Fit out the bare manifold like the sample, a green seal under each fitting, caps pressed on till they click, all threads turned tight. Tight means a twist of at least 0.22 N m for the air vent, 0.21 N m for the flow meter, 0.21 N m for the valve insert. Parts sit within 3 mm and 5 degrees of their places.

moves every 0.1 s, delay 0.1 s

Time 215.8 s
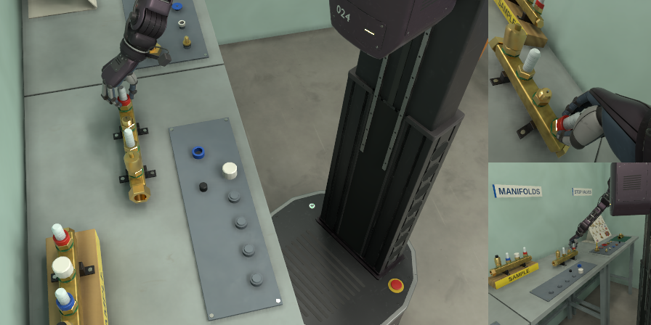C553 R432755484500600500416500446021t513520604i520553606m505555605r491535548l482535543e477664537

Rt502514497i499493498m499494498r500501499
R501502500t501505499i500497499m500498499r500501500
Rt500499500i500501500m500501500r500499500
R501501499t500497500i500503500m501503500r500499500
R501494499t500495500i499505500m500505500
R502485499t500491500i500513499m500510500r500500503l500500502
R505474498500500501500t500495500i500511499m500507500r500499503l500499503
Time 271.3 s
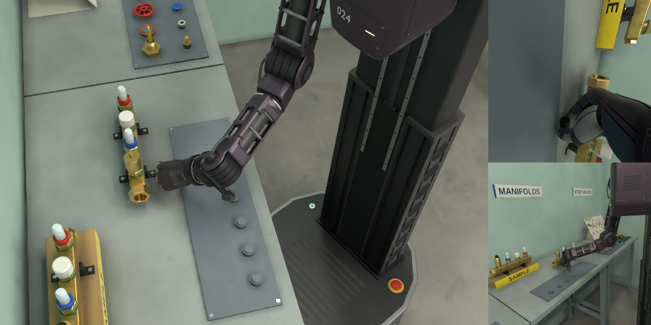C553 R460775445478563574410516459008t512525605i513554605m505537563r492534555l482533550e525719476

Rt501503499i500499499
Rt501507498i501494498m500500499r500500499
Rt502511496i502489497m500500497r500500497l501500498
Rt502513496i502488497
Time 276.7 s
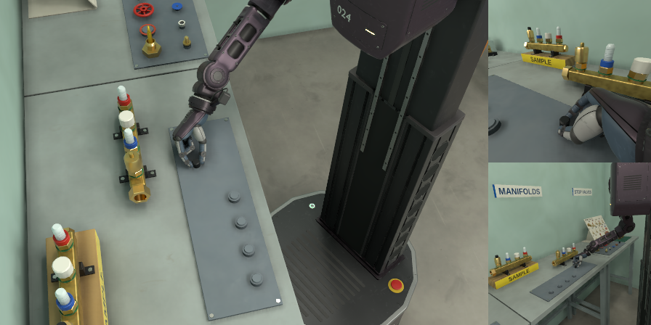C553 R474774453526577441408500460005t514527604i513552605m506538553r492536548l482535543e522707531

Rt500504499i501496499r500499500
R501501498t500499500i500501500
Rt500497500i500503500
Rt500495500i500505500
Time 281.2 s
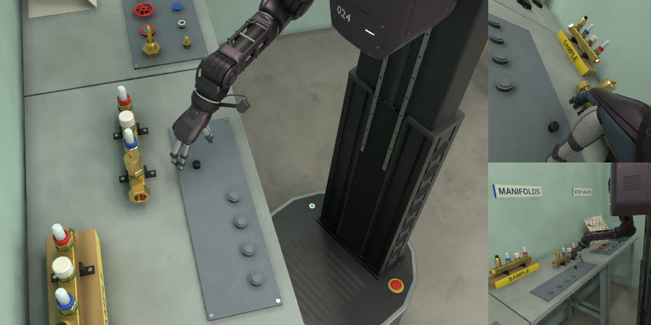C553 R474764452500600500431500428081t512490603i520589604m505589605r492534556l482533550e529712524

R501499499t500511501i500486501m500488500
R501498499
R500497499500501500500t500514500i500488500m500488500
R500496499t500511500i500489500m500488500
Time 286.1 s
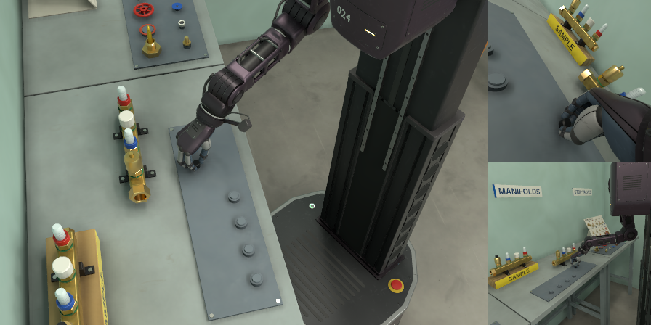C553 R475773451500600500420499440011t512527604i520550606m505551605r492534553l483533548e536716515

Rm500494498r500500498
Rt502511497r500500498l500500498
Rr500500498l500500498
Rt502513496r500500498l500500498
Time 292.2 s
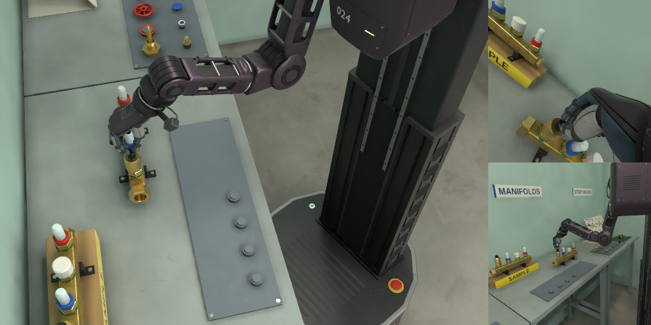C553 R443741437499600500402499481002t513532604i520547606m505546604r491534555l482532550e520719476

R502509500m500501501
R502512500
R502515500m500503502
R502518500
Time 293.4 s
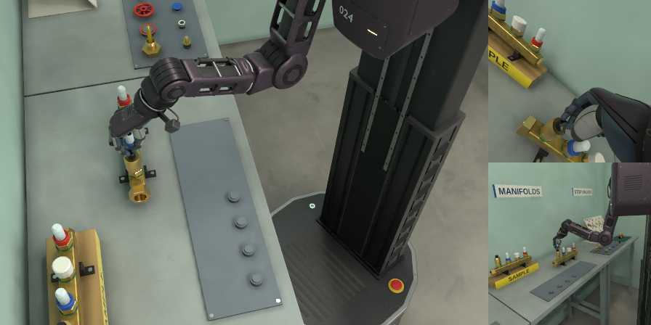C553 R443742437500600500402499481003t512532603i520549605m505547603r491534555l482532550e520719476

R500496499t500488501i500508500m500511502
Rt500493501m500506501
Rt500497500m500502500
hold
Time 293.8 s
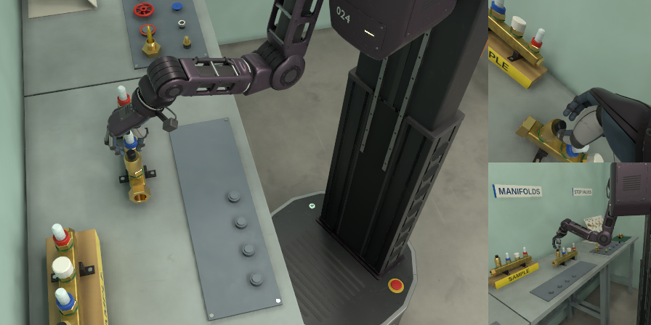C553 R443741437500600500402500481023t512521604i520557605m505558605r491534555l482532550e520718476

Rm500499500
R501504500
R501508500
R501508499
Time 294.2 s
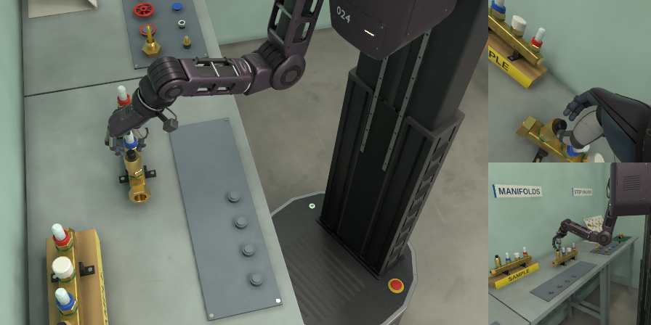C553 R443742437500600500402500481023t512521604i520557605m505557605r491534555l482532550e520718476

R501506499
hold
hold
hold
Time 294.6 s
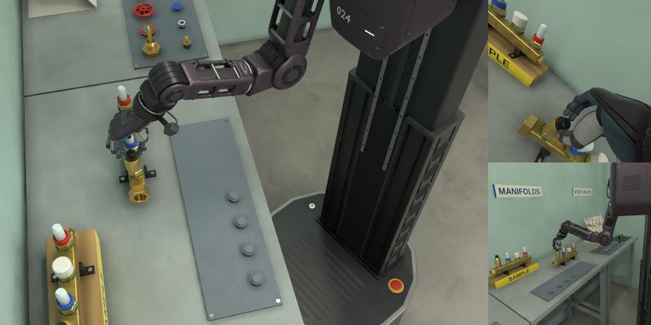C553 R443744437500600500402500481023t512521604i520557605m505557605r491534555l482532550e521719476

R501500499t500504500i500497500m500496500
hold
Rt500504500i500496500m500496500
Rt500504500i500496500m500496500
Rm500496500
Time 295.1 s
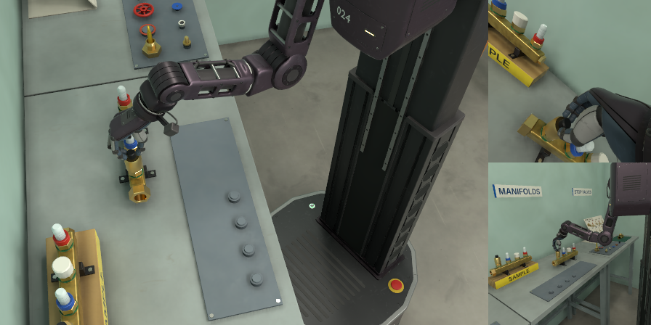C553 R443744437500600500402500481015t513525604i520553605m505552605r491534555l482532550e521719476

Rt500499500i500496500m500495500
Ri500496500m500501500
Rt500504499i500500499m500499499
Rt501510498i499498499m500496498r500500498l500501499
Rt501512497i499497499m500494498l501500498
Ri499495499r500500497l501500498
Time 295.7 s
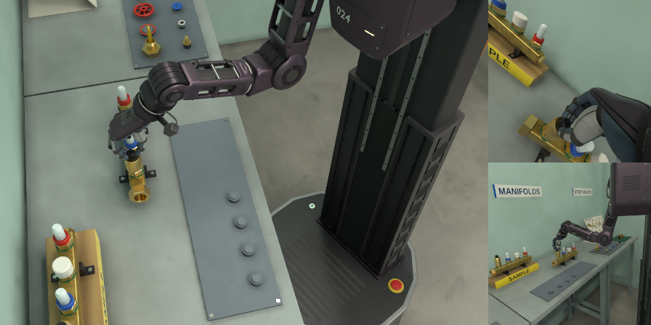C553 R443744437500600500402500481012t513526604i519551605m505551605r491534555l482533549e521719476

R500499500l501500498
R500498500r500500498l501500498
R501497500r500500498l500500498
hold
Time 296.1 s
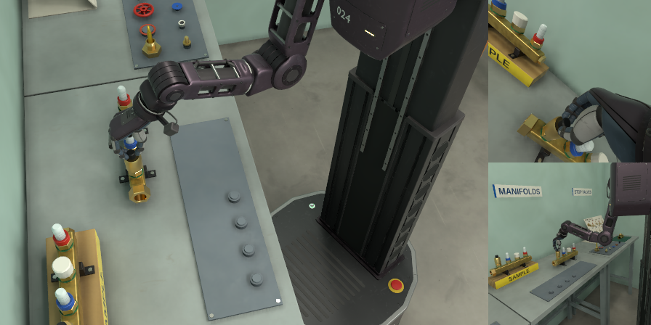C553 R443744437500600500402500481011t513527604i519551605m505550605r492534552l483533547e521719476

Rt500511497i500494498m500494497r500500498l500500498
R501498499t500513496i499494498m500493497r500500498
Rt500514495i499493497r500500498l500501498
Rr500501498
Rt500507498i500497499m500496498r500500499
Rt500500501i500500501m500499500r500500501l500499501
Rt500498500i500503500m500502500
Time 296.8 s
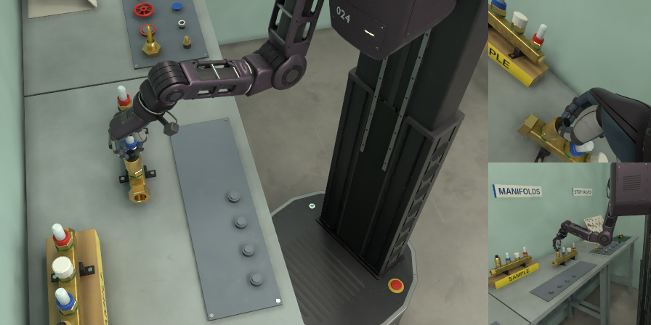C553 R443744437500600500402500482011t513527604i520550605m505550605r492534548l482534544e521719476

Rt500496500i500504500m500504500
R502496500500499500500t500490499i500511499m500512499r500500502l500500501
R502490500500497501500t500479499i500521500m500523499r500500504l500500502
R506484501499493503500t500481500i500520500m500520500l501500502
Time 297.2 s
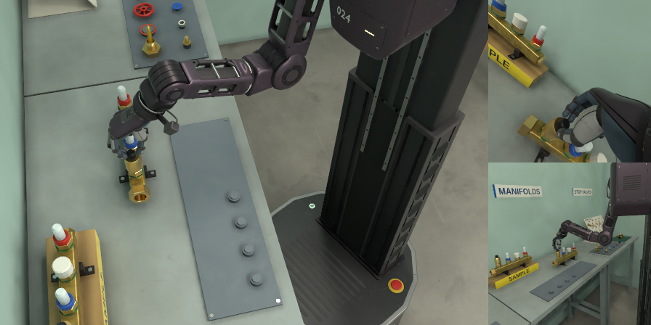C553 R443743437500600500402500481022t513521605i520556605m505556605r492534550l482533545e521719476

R512478503498486505500t500488500r500500503l501499502e499503527
R519477505497479509500l500500501e496502553
R527479507496472513500r500500502l500500502e500499570
R533483508495467516500e508494573
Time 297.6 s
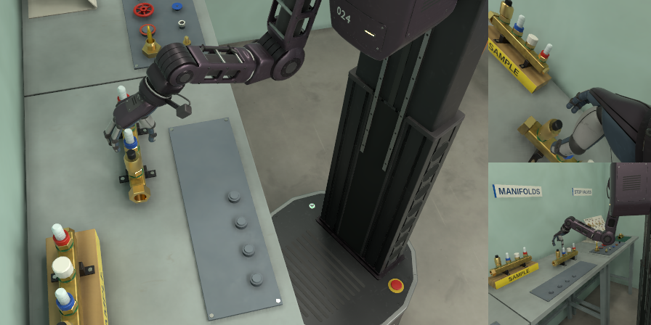C553 R448734438490599495410489459059t513503605i520575605m506575605r492534554l482532548e520719495

R535486507496465517500
R532489506498468517500l500500501
R527491505499472516500
R520492504500478512500l500501501
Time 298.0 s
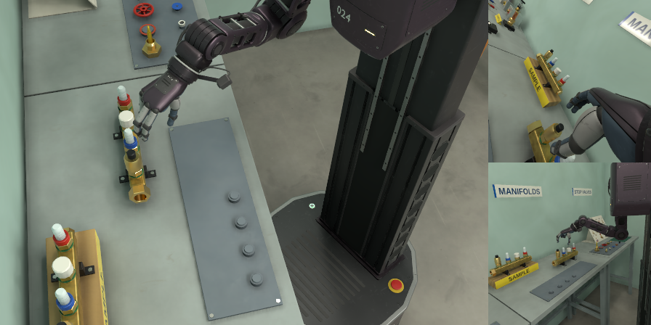C553 R459728441473595484438470427060t513503604i520575605m506576605r492534555l482532549e523715515

R513493502501485508500
R506494500501492505500
R503497499500496502500
hold
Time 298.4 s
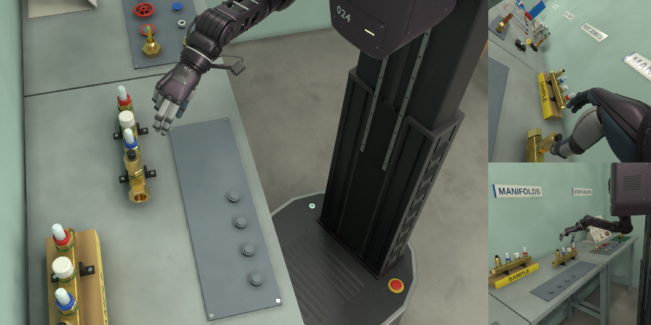C553 R465725442464591477463463415060t513503604i520576605m506576605r492534555l482533550e521709528

hold
hold
hold
hold
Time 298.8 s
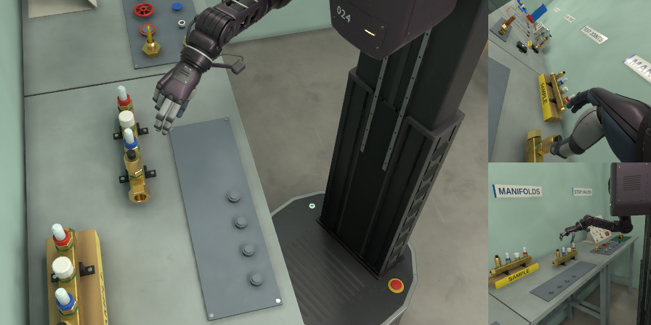C553 R465725442465591476463463415060t513503604i520576605m506576605r492534555l482533550e521708529

hold
hold
hold
hold
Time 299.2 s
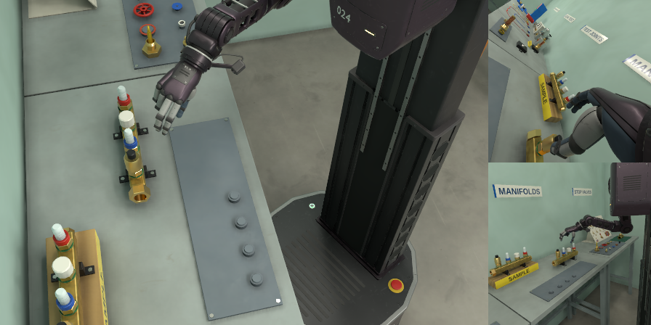C553 R465725442465591476463463415060t513503604i520576605m506576605r492534555l482533550e521708529

hold
hold
hold
hold
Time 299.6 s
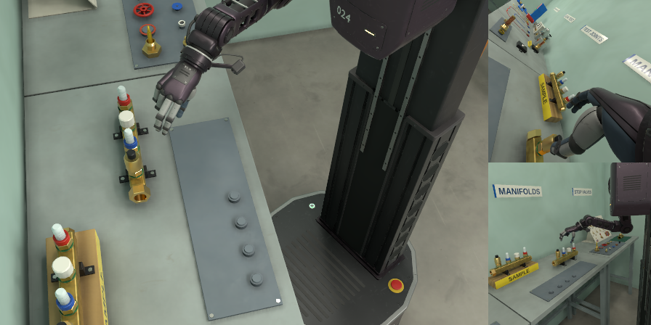C553 R465725442465591476463463415060t513503604i520576605m506576605r492534555l482533550e521708529

done
